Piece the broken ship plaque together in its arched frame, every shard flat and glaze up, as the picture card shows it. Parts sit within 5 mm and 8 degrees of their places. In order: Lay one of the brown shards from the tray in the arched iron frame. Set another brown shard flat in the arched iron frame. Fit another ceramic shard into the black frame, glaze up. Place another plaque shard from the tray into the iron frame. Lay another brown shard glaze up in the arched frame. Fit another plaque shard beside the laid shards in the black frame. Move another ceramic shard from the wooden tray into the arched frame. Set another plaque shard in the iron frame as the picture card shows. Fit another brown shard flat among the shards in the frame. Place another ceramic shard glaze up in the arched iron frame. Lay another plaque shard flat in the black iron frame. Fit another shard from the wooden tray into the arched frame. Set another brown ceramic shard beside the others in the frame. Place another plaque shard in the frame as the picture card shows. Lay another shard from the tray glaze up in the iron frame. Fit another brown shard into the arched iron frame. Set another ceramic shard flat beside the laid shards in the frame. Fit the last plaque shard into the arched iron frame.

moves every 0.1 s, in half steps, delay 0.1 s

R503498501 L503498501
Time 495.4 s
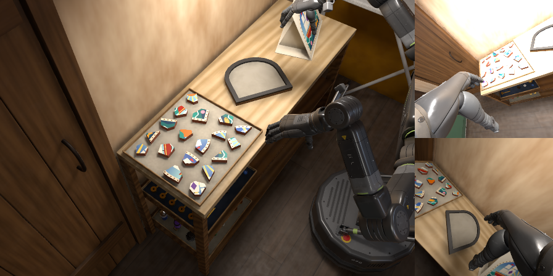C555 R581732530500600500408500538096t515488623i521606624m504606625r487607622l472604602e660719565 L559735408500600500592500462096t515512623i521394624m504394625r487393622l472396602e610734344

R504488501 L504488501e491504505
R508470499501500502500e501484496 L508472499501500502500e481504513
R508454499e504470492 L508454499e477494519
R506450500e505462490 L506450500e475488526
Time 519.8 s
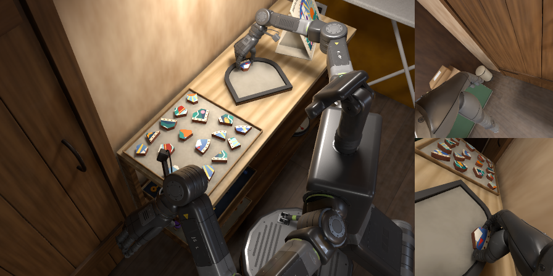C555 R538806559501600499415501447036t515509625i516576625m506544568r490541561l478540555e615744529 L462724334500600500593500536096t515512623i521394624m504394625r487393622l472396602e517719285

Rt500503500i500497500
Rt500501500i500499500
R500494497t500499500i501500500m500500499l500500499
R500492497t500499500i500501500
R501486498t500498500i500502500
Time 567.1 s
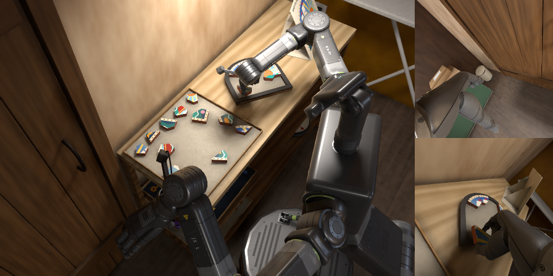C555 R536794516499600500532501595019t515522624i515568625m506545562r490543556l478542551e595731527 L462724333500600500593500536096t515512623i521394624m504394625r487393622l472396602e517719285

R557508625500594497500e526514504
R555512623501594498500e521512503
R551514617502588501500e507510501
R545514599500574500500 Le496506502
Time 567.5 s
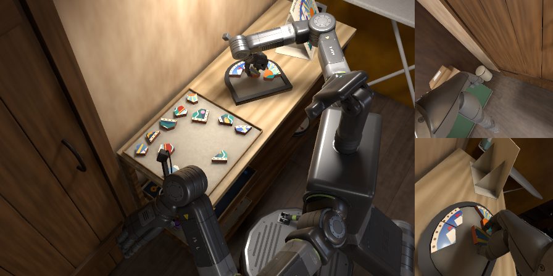C555 R548796543500600500585500553019t515522624i515568625m506545562r490543556l478542551e602734528 L462724334500600500593500536096t515512623i521394624m504394625r487393622l472396602e517719285

R536512575501558498500
R522508545503536500500
R509500523502516501500
R505498507502506501500
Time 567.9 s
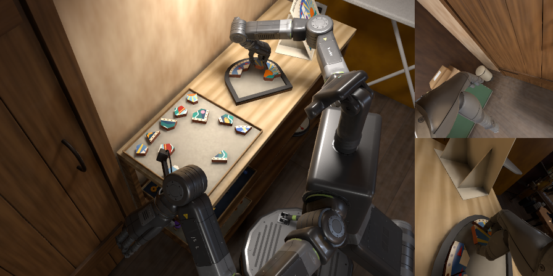C555 R554799557500600500598500518019t515522624i515568625m506545562r490543556l478542551e601736529 L462724334500600500593500536096t515512623i521394624m504394625r487393622l472396602e517719285

hold
hold
hold
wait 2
R500496497
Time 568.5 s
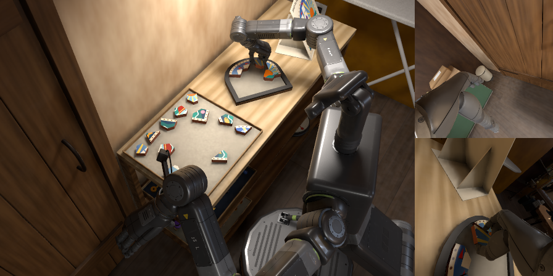C555 R554799557500600500599500517019t515522624i515568625m506545562r490543556l478542551e601737529 L462724334500600500593500536096t515512623i521394624m504394625r487393622l472396602e517719285

hold
hold
hold
R501508498500500497500t500509499i501491498
R501518498t500507499i501492498
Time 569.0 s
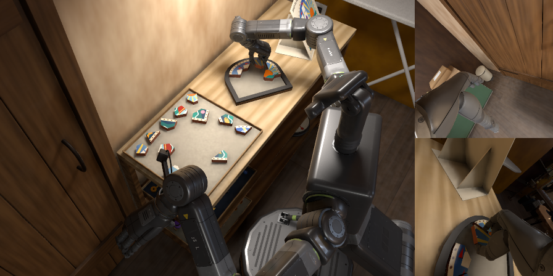C555 R554799557500600500599500517019t515522624i515568625m506545562r490543556l478542551e601737528 L462724334500600500593500536096t515512623i521394624m504394625r487393622l472396602e517719285

R501522498t500506499i501494498m500500501r500500501
R501518498t500506499i501495499m500500502r500499502l500499501
R501514498t500505499m500500503r500499503l501499502
R501508498i501496499m500500503l501499502
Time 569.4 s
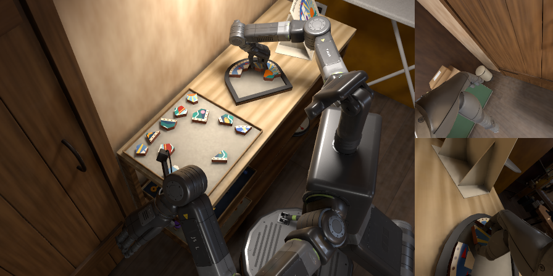C555 R554804557501600500599499517020t514521624i515569625m506545564r490542557l478541552e599738528 L462724334500600500593500536096t515512623i521394624m504394625r487393622l472396602e517719285

R501504498m500499503r500499502l501499502
Rt501504500m500499503r500499502l500500502
Rl500500502
R501498498m500500502
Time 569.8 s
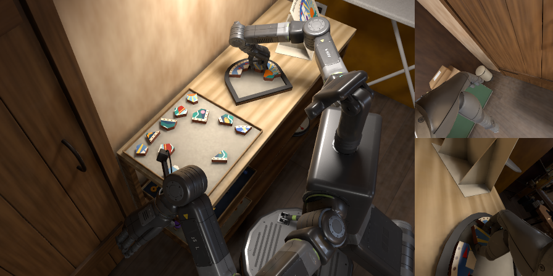C555 R554805557501600500599499517020t514521624i515569625m506543568r490541560l478540554e599738528 L462724334500600500593500536096t515512623i521394624m504394625r487393622l472396602e517719285

Ri500496500r500500501
hold
R501496498500498497500t500503500i500497500
R498492499502498488500t500501500i500499499
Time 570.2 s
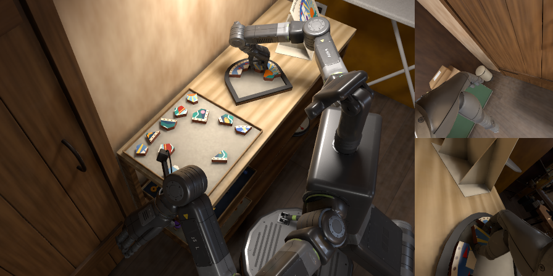C555 R554806557501600500599499517020t515521625i515569626m506543569r490541561l478540555e599739528 L462724334500600500593500536096t515512623i521394624m504394625r487393622l472396602e517719285

R497490497504500480500t500499500i500500499r500500499e460494495
R495490496504500474500t500498500i500501500e450492491
R497490497504500474500t500498500i500502500e447486489
R508492499504500483500t500498500i500502500e471488494
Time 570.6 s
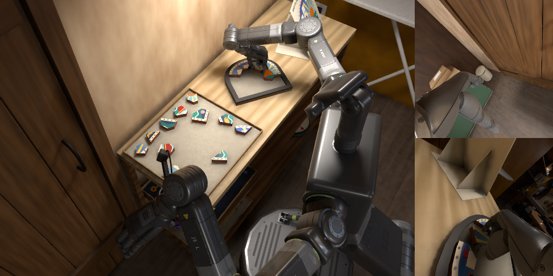C555 R553804557516599502597484517022t515520625i515570625m506544569r490541561l478540555e592738527 L462724334500600500593500536096t515512623i521394624m504394625r487393622l472396602e517719285

R520496501t500499500i500503500m500500502r500500502l500500501
R527498502m500500503l500500502
R524498502m500500502
R517498501t501501499r500500502
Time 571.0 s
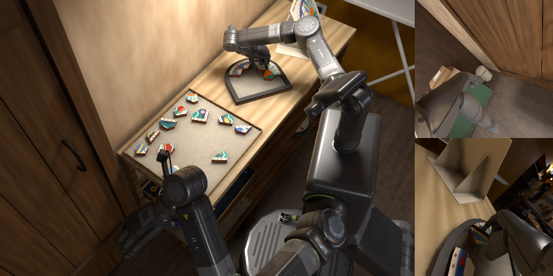C555 R557804558521598504596479517026t514518625i515573625m506543571r490541562l478540557e591736527 L462724334500600500593500536096t515512623i521394624m504394625r487393622l472396602e517719285

R510498501l501499501
R506498500t501502499
Rt500501500
hold
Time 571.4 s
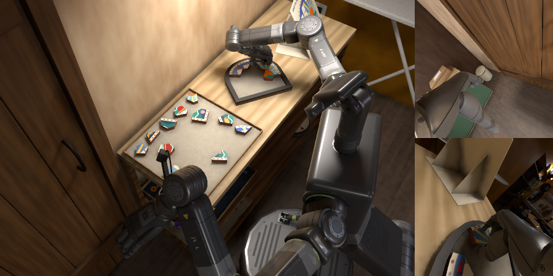C555 R559804558521598504596479517025t515519624i515573625m506543571r490541564l479539558e593736527 L462724334500600500593500536096t515512623i521394624m504394625r487393622l472396602e517719285

hold
hold
R501494498t500496500i500504500m500500501
R501488498m500500502r500499501l500500501e498488499
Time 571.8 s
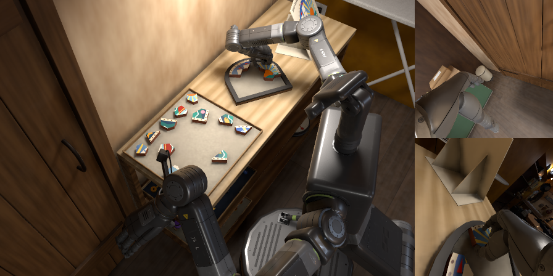C555 R559804558521598504596479517025t515518624i515573625m506543572r490541564l479539558e593736527 L462724334500600500593500536096t515512623i521394624m504394625r487393622l472396602e517719285

R501478498t500497500m500500502e500476497
R499468492499498502500r500500502l500500501e501474498
R494468474499490502500t500501500m500500501e508474499
R486474449500480503500r500500501e516474500
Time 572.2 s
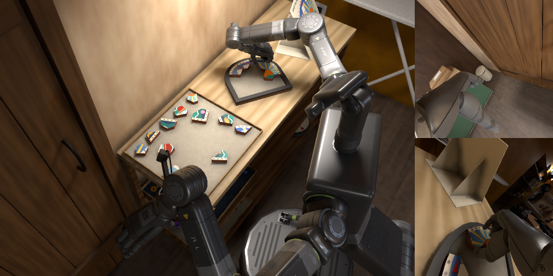C555 R559799557520598504596479518030t515515624i515577625m506543574r490540565l479539559e593732527 L462724334500600500593500536096t515512623i521394624m504394625r487393622l472396602e517719285

R475484415498466506500e514478496
R467492391496456507500e507484498
R461496373496448507500e493486496
R458496367495446509500e477484493
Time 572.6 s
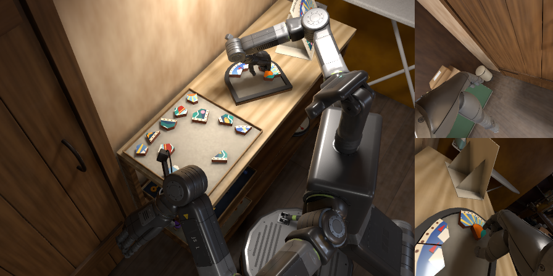C555 R553797538515599507588483544029t515516624i515577625m506543574r490540566l479539559e596728527 L462724334500600500593500536096t515512623i521394624m504394625r487393622l472396602e517719285

R457496366494444508500e459480489
R457500366494444508500e439482482
R458504364492444506500e426484476
R458508367489446507500e419482468
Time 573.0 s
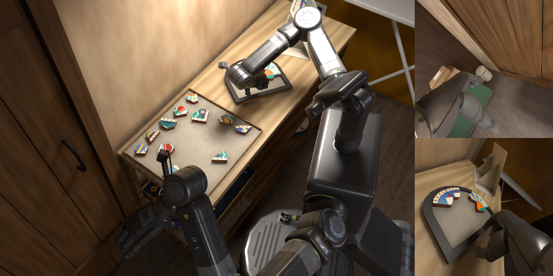C555 R544796509506599508564490576029t515516624i515577625m506543574r490540566l479539559e587724524 L462724334500600500593500536096t515512623i521394624m504394625r487393622l472396602e517719285

R457516369488446505500
R457520374489448504500
R464518394492456504500
R475518415493464502500
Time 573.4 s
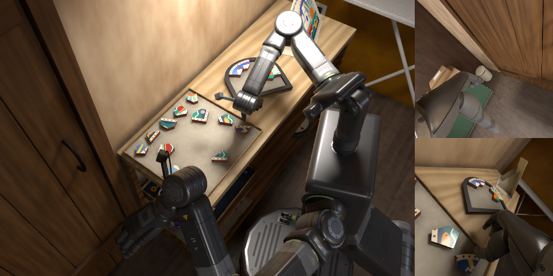C555 R535800482501600503530497595029t515516624i515577625m506543574r490540566l479539559e569722516 L462724333500600501593500536096t515512623i521394624m504394625r487393622l472396602e516720285

R483512449494478500500
R491506477496488502500
R498502493
hold
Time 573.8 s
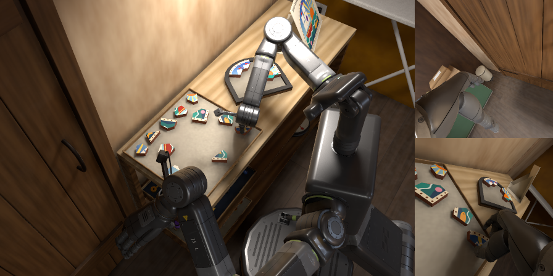C555 R532802472500600500516500599029t515516624i515577625m506543574r490540566l479539559e559723510 L462724333500600500593500536096t515512623i521394624m504394625r487393622l472396602e516720285

hold
hold
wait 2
R503498503
hold
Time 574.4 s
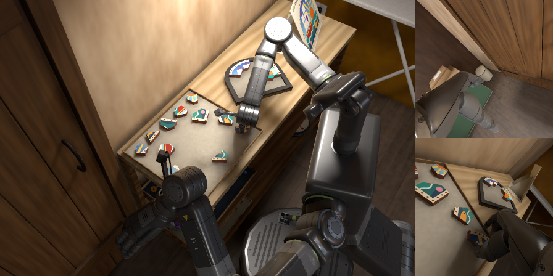C555 R532803472500600500516500599029t515516624i515577625m506543574r490540566l479539559e559723510 L462724333500600500593499536096t515512623i521394624m504394625r487393622l472396602e516720285

hold
hold
R502512501t500505500i500495500
R502524501
R504524501i500495500
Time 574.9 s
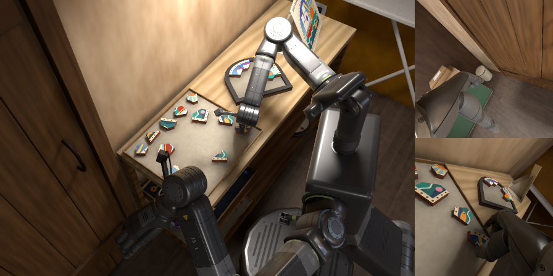C555 R532804472500600500516500599028t515517624i515576625m506543574r490540566l479539559e559724510 L462724333500600500593499536096t515512623i521394624m504394625r487393622l472396602e516720285

R504516501t500504500i500495500
R503508500t500504500i500495500
Ri500495500
Rt500504500i500498500
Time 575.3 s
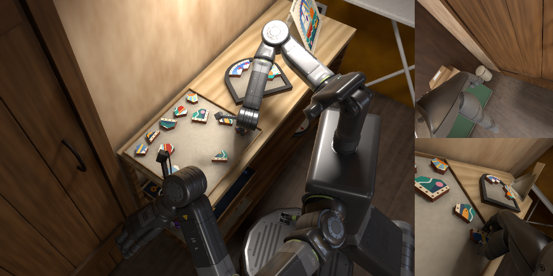C555 R532808473500600500516500599019t515522624i515570625m506543574r490540566l479539559e558726510 L462724333500600500593499536096t515512623i521394624m504394625r487393622l472396602e516720285

Rt500503499i500496499
Rt500507498i501492498m500500497r500500497l500500498
Ri501491498l501500497
Rt501508498i501491498m500500497r500500497
Rt501509499m500500497r500500497l501501497
R502492501m500500497r500500497
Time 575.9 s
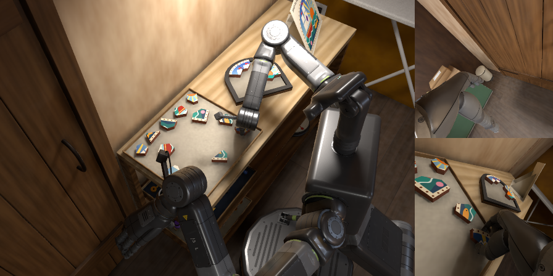C555 R532808472500600500516500599017t515524624i515568625m506543571r490540563l479539557e557726510 L462724333500600500593499536096t515512623i521394624m504394625r487393622l472396602e516720285

R502482501m500500497r500500497l500500498e504486498
R503462503i501491498m500500497r500500497l500500498e511472499
R503446505t501509498m500500497l500500498
R509446521t501510498i501490498m500500497r500501498l500501498
